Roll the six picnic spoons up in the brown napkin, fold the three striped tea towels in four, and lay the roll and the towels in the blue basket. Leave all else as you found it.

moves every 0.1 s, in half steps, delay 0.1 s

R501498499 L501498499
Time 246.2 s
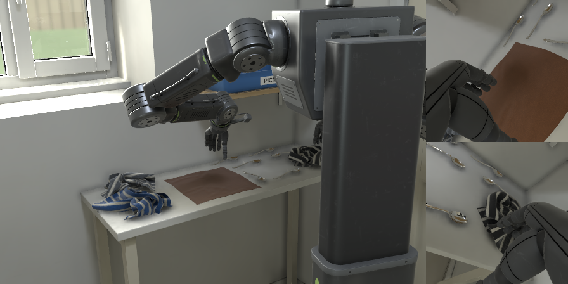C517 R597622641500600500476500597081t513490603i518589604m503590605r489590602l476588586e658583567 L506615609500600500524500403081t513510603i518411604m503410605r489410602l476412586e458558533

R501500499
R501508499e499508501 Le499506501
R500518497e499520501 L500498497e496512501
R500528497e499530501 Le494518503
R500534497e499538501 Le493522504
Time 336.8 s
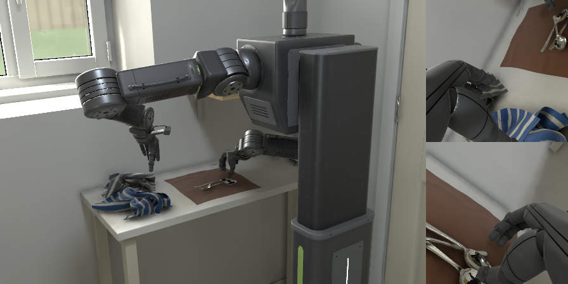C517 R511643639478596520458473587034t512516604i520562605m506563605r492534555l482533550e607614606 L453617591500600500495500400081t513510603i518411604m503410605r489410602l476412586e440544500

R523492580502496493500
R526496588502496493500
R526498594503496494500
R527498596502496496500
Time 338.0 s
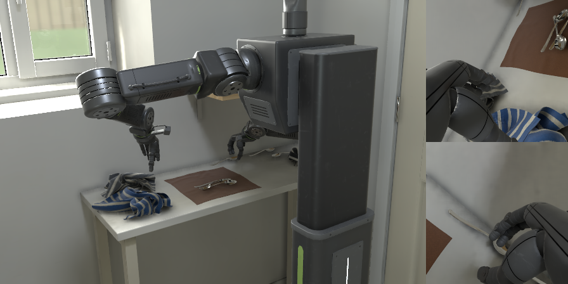C517 R521642684487597520449476583034t512516604i520563605m506563605r492534555l482533550e611604629 L453617591500600500495500400081t513510603i518411604m503410605r489410602l476412586e440543500

R505508558499498499500
R503510555
R501510554
R501508551500498500500
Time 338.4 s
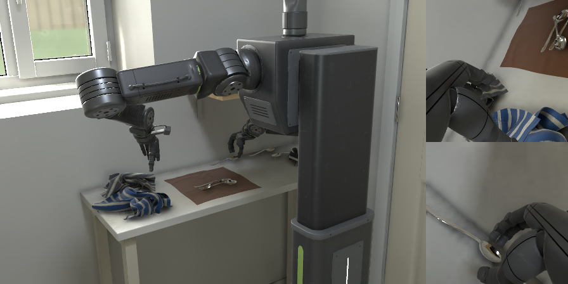C517 R522644695488597519448477582034t512516604i520563605m506563605r492534555l482533550e609601635 L453616591500600500495500400081t513510603i518411604m503410605r489410602l476412586e440544500

R502504534
R502502517
hold
hold
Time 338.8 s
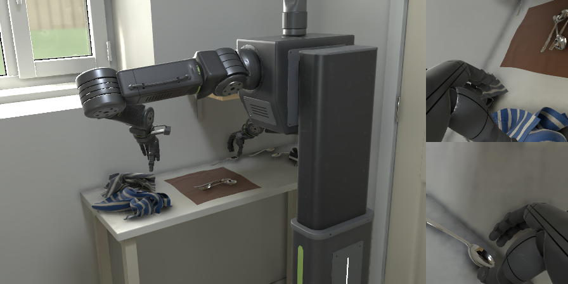C517 R522645701488597519447477582034t512516604i520563605m506563605r492534555l482533550e606599637 L453616591500600500495500400081t513510603i518411604m503410605r489410602l476412586e440544500

hold
R501502499
R500506500499500499500
R498508504
R498510504
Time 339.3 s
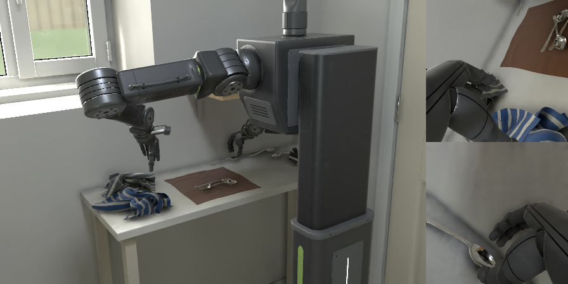C517 R522645701488598519447478582034t512516604i520563605m506563605r492534555l482533550e606599637 L453616591500600500495500400081t513510603i518411604m503410605r489410602l476412586e440544500

R497510503499500499500
R499510501
R499510501
R500512500
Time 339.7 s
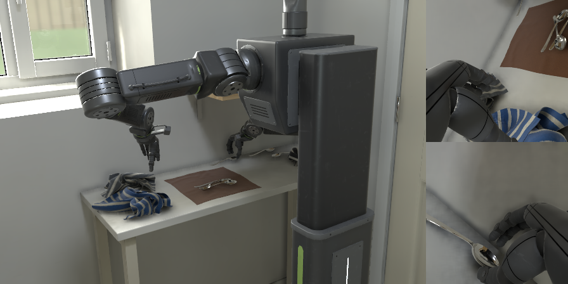C517 R521647701489598518447479582034t512516604i520563605m506563605r492534555l482533550e604599638 L453616591500600500495500400081t513510603i518411604m503410605r489410602l476412586e440544500

R500512500
R503512500
R503510500
hold
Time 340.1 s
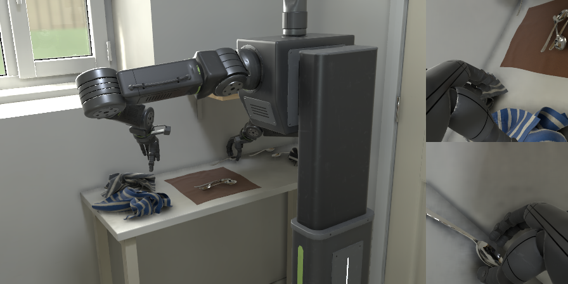C517 R521650702489598518447479582034t512516604i520563605m506563605r492534555l482533550e603599637 L453616591500600500495500400081t513510603i518411604m503410605r489410602l476412586e440544500

hold
R501498499
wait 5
Rt500503500i500497500m500497500
Rt500505500i500495500m500495500
Rt500505500i500495500m500495500
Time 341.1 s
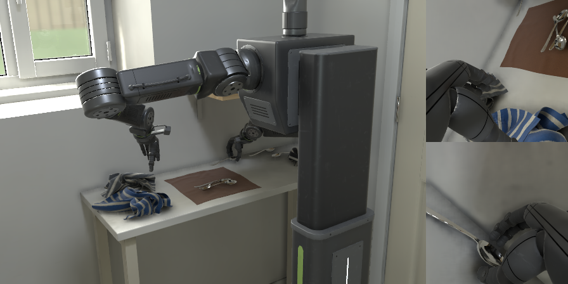C517 R521650702489598518447479582033t512516604i520562605m506562605r492534555l482533550e603600637 L453616591500600500495500400081t513510603i518411604m503410605r489410602l476412586e440544500

Rt500504500i500495500m500494500
Rt500504500i500495500m500494500
Rt500504500i500495500m500494500
Rt500499500i500495500m499499499
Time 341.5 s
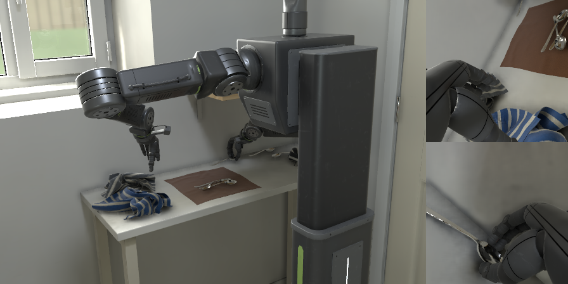C517 R521650702489598518447479582022t512521604i520555605m506556606r492534555l482533550e603600637 L453616591500600500495500400081t513510603i518411604m503410605r489410602l476412586e440543500

Ri500495500
Rt500502500i500499500m500496499
Rt501509498i500498499m500494499r500500499l500500499
Rt501511497i499497498m500493498r500500497l500500498
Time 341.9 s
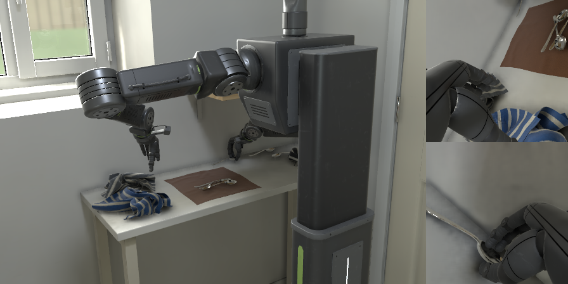C517 R521650702489598518447479582019t512521605i520550605m505555605r492534555l482533550e603600637 L453616591500600500495500400081t513510603i518411604m503410605r489410602l476412586e440544500

Rt500503500i500495500m500497500r500500501l500499500
Rt499500501i500497501m500497501r500500501
Rt499499502m500497501l500500501
Rt500502501i500495500m500496500
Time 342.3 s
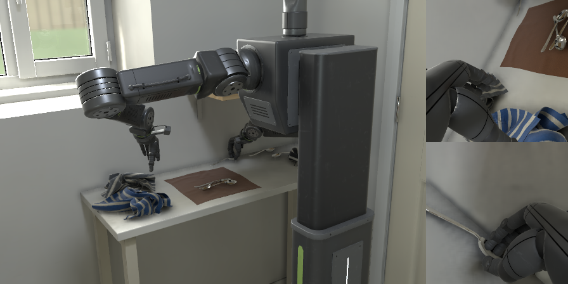C517 R521650702489598518447479582007t513528604i520547605m505549605r492534555l482532550e603600637 L453616591500600500495500400081t513510603i518411604m503410605r489410602l476412586e440544500

Rt500504500m500495500
Rt500506500m500496500
Rt500502500m500499500
Rt501509497i499495498m500497498r500500499
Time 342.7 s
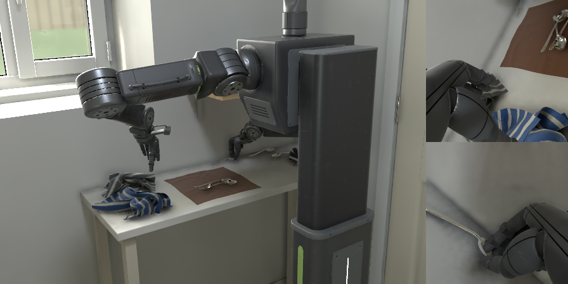C517 R521650702489598518447479582002t513529605i520543606m505544606r492534555l482533550e603600637 L453616591500600500495500400081t513510603i518411604m503410605r489410602l476412586e440543500

Rt502515494i498492497m499494496r500500497l500500498
Rt502518492i497491496m499493495l501500498
Rm499493496
Rt502518493i498490496m499492496r500500498l501501498
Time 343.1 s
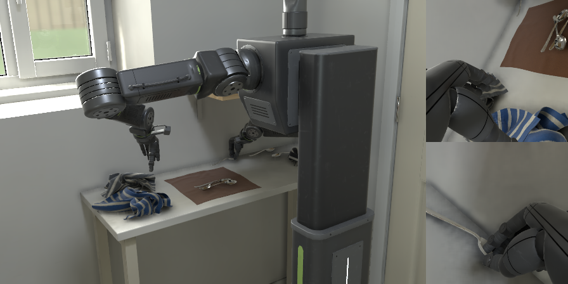C517 R521650702489598518447479582000t513531604i520542605m505544605r492534553l482533548e603600637 L453616591500600500495500400081t513510603i518411604m503410605r489410602l476412586e440544500

Rt502517494r500500498
R503500500i498490496r500500498l500500498
hold
Rt502518493m501492496r500500498l500500498
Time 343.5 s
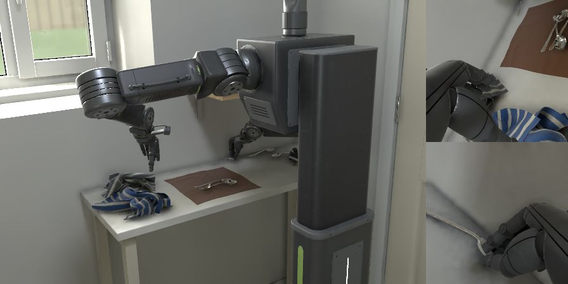C517 R521650702489598518447479582000t512531605i521541605m504543605r492534551l483534546e603600637 L453616591500600500495500400081t513510603i518411604m503410605r489410602l476412586e440544500

hold
hold
R502494496r500501498l500501499
R503488492
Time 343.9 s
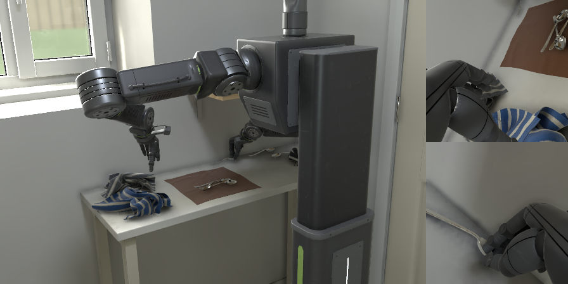C517 R521650702489598518447479582000t513531605i521542605m505543605r492534549l482534544e603600637 L453616591500600500495500400081t513510603i518411604m503410605r489410602l476412586e440544500

R503482489
R505478487
R505478487
R506478489
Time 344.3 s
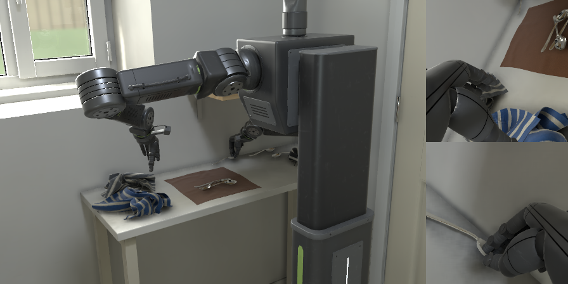C517 R521647700489598518447479582000t513531604i521541605m505543605r492535548l482535544e604600637 L453616591500600500495500400081t513510603i518411604m503410605r489410602l476412586e440544500

R505478487m499493496r499501499l500501499
R505480490
R503486492
hold
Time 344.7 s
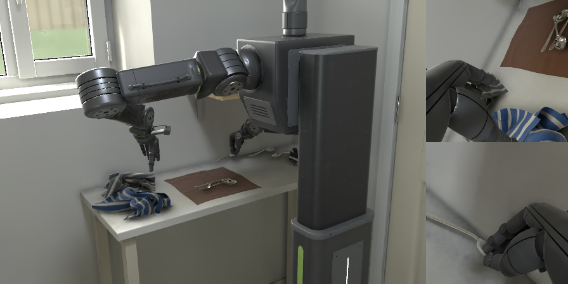C517 R521644698489598518447479582000t512531604i521541605m505543605r491535547l482535543e606600637 L453616591500600500495500400081t513510603i518411604m503410605r489410602l476412586e440544500

R503496497
hold
hold
R498496474499500501500
R493492446500500503500
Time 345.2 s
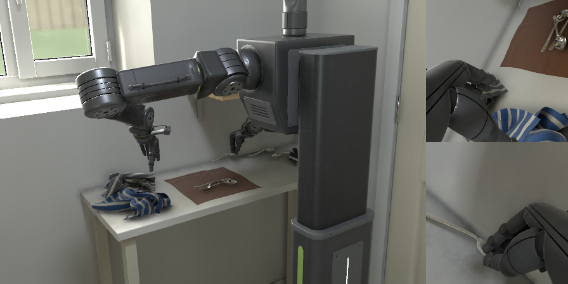C517 R522643698489598518447479582000t512531604i521541605m505543605r491535547l482536543e607600637 L453616591500600500495500400081t513510603i518411604m503410605r489410602l476412586e440544500

R489490425
R488490420501500504500
R488492420
R488492420500502506500
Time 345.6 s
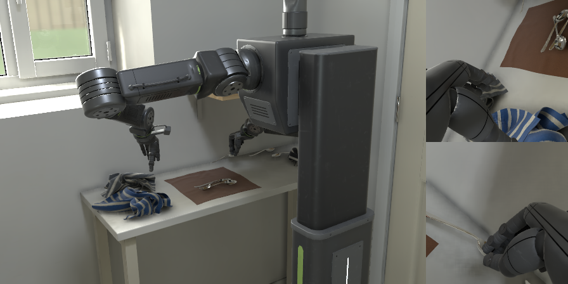C517 R520642687487598518447478582000t512531604i521541605m505543605r491535547l482536543e608603632 L453616591500600500495500400081t513510603i518411604m503410605r489410602l476412586e440543500

R487492419
R488492420500500506500e504518466
R488492420e501516469
R485496420498500504500e500516467
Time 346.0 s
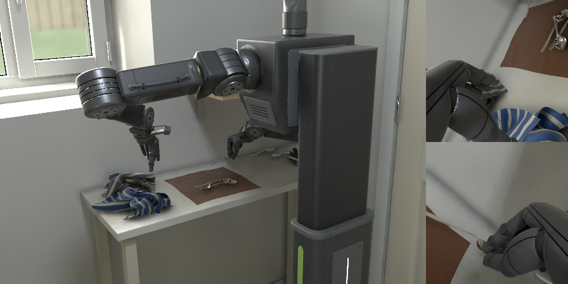C517 R517640674485597518448477582000t512531604i521541605m505543605r491535547l482536543e609606625 L453617591500600500495500400081t513510603i518411604m503410605r489410602l476412586e440544500

R485498420498500504500
R485498420
R487500422500498503500
R487500422498498504500t503518493r500501500
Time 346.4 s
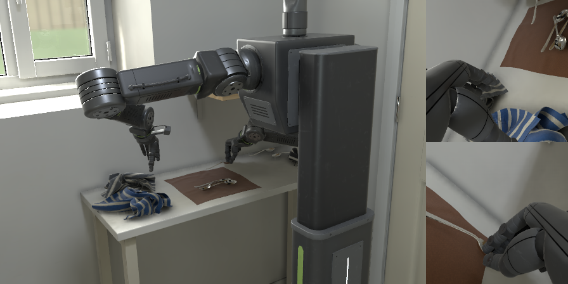C517 R515640660483597518449476582000t512531604i520541605m505543605r491535547l482536543e609609619 L453616591500600500495500400081t513510603i518411604m503410605r489410602l476412586e440544500

R485500420
R487500422498500504500
R487502425
R489506433498500504500
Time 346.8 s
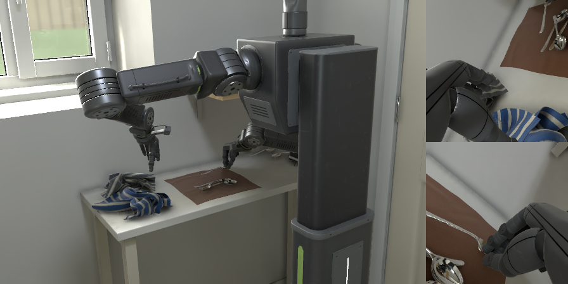C517 R512640646481597517449475582000t513532604i521541605m505543605r491536547l482536543e608612611 L453616591500600500495500400081t513510603i518411604m503410605r489410602l476412586e440544500

R491516450500498503500
R495522469
R499520484
hold
